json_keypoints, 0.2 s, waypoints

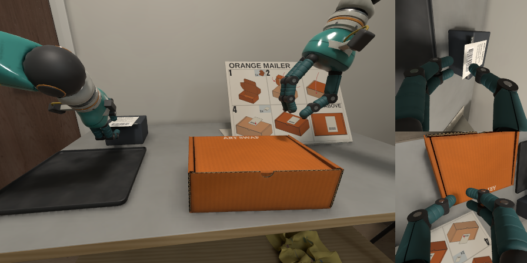R 575 -130 159, -14 36 -92, -7 92 38, 16, tips 0 -17 146, 12 16 147, -12 16 147. L 605 330 90, 77 26 -59, 57 17 81, 24, tips 0 21 146, 12 -20 147, -12 -20 147. Base. Head 10 19. Camera 194 16 226, 93 16 -32, 17 -99 0
{"right": {"points": [591.0, -173.9, 269.2, 575.9, -146.9, 151.8, 573.3, -113.6, 165.4], "thumb": [0.0, -17.2, 145.8], "index": [11.5, 15.7, 147.0], "middle": [-11.5, 16.2, 146.6]}, "left": {"points": [513.5, 299.0, 160.9, 618.0, 333.4, 108.2, 592.9, 326.0, 72.3], "thumb": [0.0, 21.3, 145.7], "index": [11.5, -20.5, 146.9], "middle": [-11.5, -20.0, 146.8]}, "base": [0.0, 0.0, 0.000], "head": [0.172, 0.330]}

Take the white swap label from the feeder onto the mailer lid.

{"right": {"points": [589.9, -172.8, 269.3, 576.0, -146.5, 151.6, 573.1, -112.7, 165.2], "thumb": [0.0, -17.2, 145.9], "index": [11.5, 15.9, 146.9], "middle": [-11.5, 16.1, 146.7]}, "left": {"points": [534.3, 304.2, 153.4, 639.2, 338.7, 101.1, 613.3, 331.0, 64.1], "thumb": [0.0, 22.3, 145.7], "index": [11.5, -19.6, 146.5], "middle": [-11.5, -20.0, 146.7]}, "base": [0.0, 0.3, 0.000], "head": [0.167, 0.328]}
